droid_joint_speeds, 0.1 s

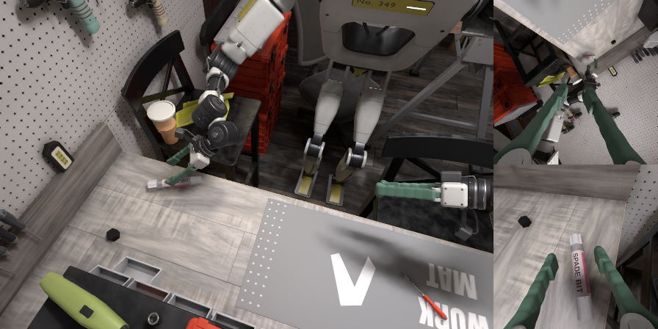R joints 60 35 -26 88 -48 -98 -56, 662 -540 89, 33 -69 -65, -91 -43 0, 66. L joints 99 32 -57 74 -71 30 -6, 646 80 274, -8 -88 -47, 69 -39 61, 30. Torso joints 442. Camera 1091 -109 896, -54 -20 -82, -32 95 -2

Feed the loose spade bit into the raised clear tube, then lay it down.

[-0.14, -0.29, 0.48, 0.39, -0.04, -0.47, -0.39, 0.46, 0.00, 0.00, 0.00, 0.00, 0.00, 0.00, 0.00, 0.76, 0.000]
